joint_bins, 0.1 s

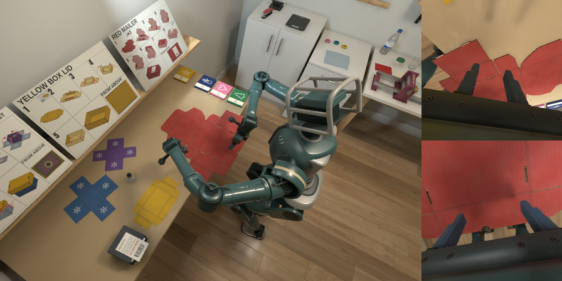R joints 87 20 -95 124 -108 91 -75, 338 -22 855, 23 -1 -97, 0 -100 1, 100. L joints 107 47 -116 83 -58 71 -101, 520 237 901, -4 -33 -94, 79 -59 17, 45. Torso joints 321. Base. Camera 168 716 1957, 22 -51 -83, -88 -48 6

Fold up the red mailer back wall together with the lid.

124 125 123 126 122 126 131 231 123 128 132 116 140 130 138 104 128 128 128 128
